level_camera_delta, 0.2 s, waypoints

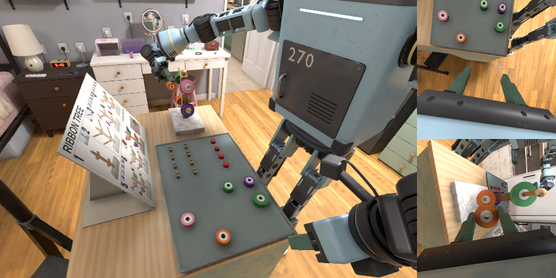R -162 392 902, 57 44 -69, 23 -90 -37, 45. L 193 337 161, -9 93 36, 97 1 23, 63. Base. Camera 530, 2 62 78, 100 -4 0

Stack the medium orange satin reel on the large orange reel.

R515503501500500500490 B500500500
